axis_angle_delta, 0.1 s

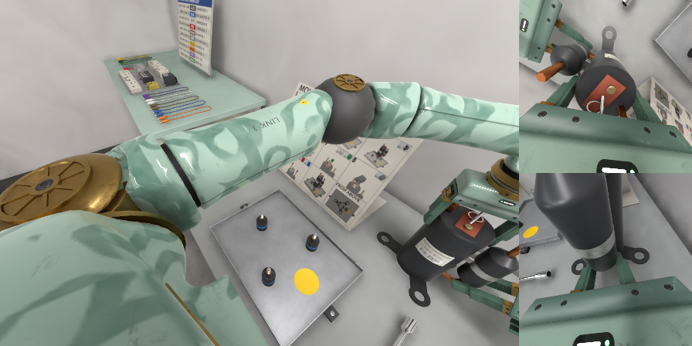R 607 -59 53, -1 85 -52, 100 1 0, 34. L 607 13 164, 0 1 -100, -41 91 1, 89. Base. Head 54 43. Camera 157 67 521, 43 59 -68, 81 -59 0

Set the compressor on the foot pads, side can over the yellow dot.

right position: 0.1 0.1 0.6; rotation: 0.48 0.36 -0.80 0.2; gripper: 3.3
left position: 0.0 -0.1 0.0; rotation: -0.77 0.64 0.00 0.5; gripper: 7.9
base: 0.0 0.0 0.0
